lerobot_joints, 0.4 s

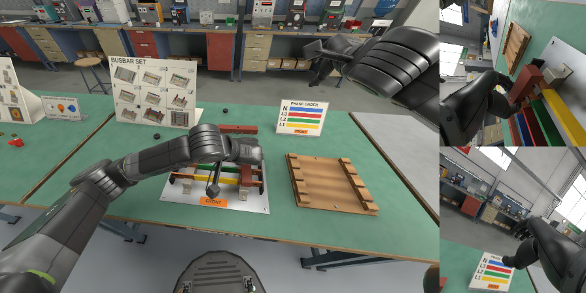R joints 97 63 -63 125 -146 87 -107, 533 -303 323, 63 -10 -77, 72 -31 63, 53, tips 15 13 125, 21 81 125, 4 81 125, -13 81 122, -28 83 109. L joints 69 14 -67 116 48 -70 -19, 416 -115 89, 56 -11 -82, 15 99 -2, 24, tips 16 -28 124, 24 -67 125, 6 -68 125, -10 -43 56, -22 -42 51. Torso joints 244. Base. Camera 118 -8 481, 68 -4 -74, -6 -100 0
{"right_j1.pos": 96.5, "right_j2.pos": 63.2, "right_j3.pos": -62.8, "right_j4.pos": 124.9, "right_j5.pos": -146.0, "right_j6.pos": 87.5, "right_j7.pos": -106.6, "right_grip.pos": 56, "right_thumb_x.pos": 14.6, "right_thumb_y.pos": 12.7, "right_thumb_z.pos": 124.6, "right_index_x.pos": 20.8, "right_index_y.pos": 80.8, "right_index_z.pos": 125.0, "right_middle_x.pos": 4.0, "right_middle_y.pos": 81.3, "right_middle_z.pos": 125.5, "right_ring_x.pos": -12.9, "right_ring_y.pos": 81.4, "right_ring_z.pos": 121.7, "right_little_x.pos": -27.9, "right_little_y.pos": 83.4, "right_little_z.pos": 109.2, "left_j1.pos": 68.5, "left_j2.pos": 14.5, "left_j3.pos": -66.8, "left_j4.pos": 116.3, "left_j5.pos": 47.8, "left_j6.pos": -70.3, "left_j7.pos": -18.8, "left_grip.pos": 25, "left_thumb_x.pos": 15.5, "left_thumb_y.pos": -28.3, "left_thumb_z.pos": 124.2, "left_index_x.pos": 24.4, "left_index_y.pos": -67.5, "left_index_z.pos": 125.3, "left_middle_x.pos": 6.5, "left_middle_y.pos": -67.7, "left_middle_z.pos": 125.1, "left_ring_x.pos": -10.3, "left_ring_y.pos": -42.9, "left_ring_z.pos": 56.2, "left_little_x.pos": -22.0, "left_little_y.pos": -41.6, "left_little_z.pos": 51.3, "t1.pos": 243.8, "forward.pos": 0.0, "left.pos": 0.0, "turn_left.pos": 0.0}

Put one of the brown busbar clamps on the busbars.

{"right_j1.pos": 96.5, "right_j2.pos": 63.3, "right_j3.pos": -62.8, "right_j4.pos": 125.0, "right_j5.pos": -146.0, "right_j6.pos": 87.5, "right_j7.pos": -106.6, "right_grip.pos": 56, "right_thumb_x.pos": 14.7, "right_thumb_y.pos": 12.4, "right_thumb_z.pos": 124.5, "right_index_x.pos": 20.7, "right_index_y.pos": 81.0, "right_index_z.pos": 125.1, "right_middle_x.pos": 4.1, "right_middle_y.pos": 80.7, "right_middle_z.pos": 125.5, "right_ring_x.pos": -12.9, "right_ring_y.pos": 81.6, "right_ring_z.pos": 121.7, "right_little_x.pos": -27.8, "right_little_y.pos": 83.0, "right_little_z.pos": 109.1, "left_j1.pos": 68.0, "left_j2.pos": 15.0, "left_j3.pos": -67.3, "left_j4.pos": 115.3, "left_j5.pos": 49.5, "left_j6.pos": -68.8, "left_j7.pos": -21.4, "left_grip.pos": 10, "left_thumb_x.pos": 18.1, "left_thumb_y.pos": -53.0, "left_thumb_z.pos": 115.2, "left_index_x.pos": 22.1, "left_index_y.pos": -54.7, "left_index_z.pos": 122.2, "left_middle_x.pos": 5.7, "left_middle_y.pos": -54.6, "left_middle_z.pos": 120.2, "left_ring_x.pos": -10.7, "left_ring_y.pos": -42.4, "left_ring_z.pos": 55.7, "left_little_x.pos": -21.3, "left_little_y.pos": -40.7, "left_little_z.pos": 52.1, "t1.pos": 243.9, "forward.pos": 0.1, "left.pos": 0.1, "turn_left.pos": 0.0}
